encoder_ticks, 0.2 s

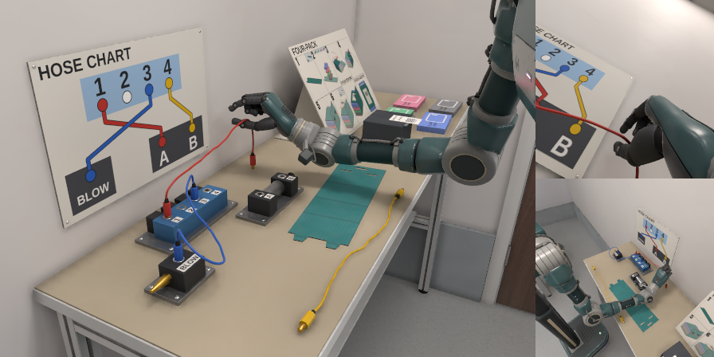R joints 3 20 14 74 -11 39 33, 604 -370 157, 98 4 -18, 18 1 98, 6, tips 15 32 125, 15 62 126, 7 44 75, -10 40 66, -22 39 59. Torso joints 818. Base. Camera 232 612 488, 26 -87 -43, -96 -29 0
2082,2275,2207,2891,1926,2497,2421,6,15,32,125,15,62,126,7,44,75,-10,40,66,-22,39,59,818,0,0,2048

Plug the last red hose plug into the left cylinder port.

2079,2278,2206,2897,1925,2489,2424,5,15,32,125,15,62,125,7,44,75,-10,40,66,-21,39,58,818,0,0,2048
